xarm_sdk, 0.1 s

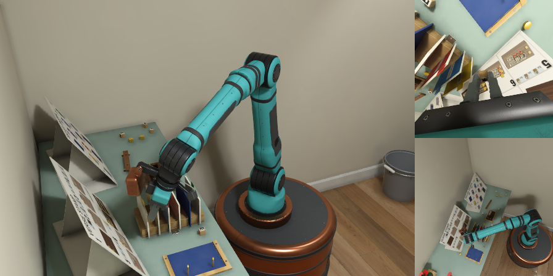R 718 328 151, 32 -20 -93, 54 84 0, 19. Camera 983 1247 960, -38 -78 -50, -90 44 -1
arm.set_servo_cartesian([717.6, 328.1, 151.0, 179.7, 22.0, 147.5])
arm.set_gripper_position(148)

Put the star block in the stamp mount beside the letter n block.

arm.set_servo_cartesian([700.8, 275.6, 211.7, 179.8, 22.0, 136.0])
arm.set_gripper_position(1)
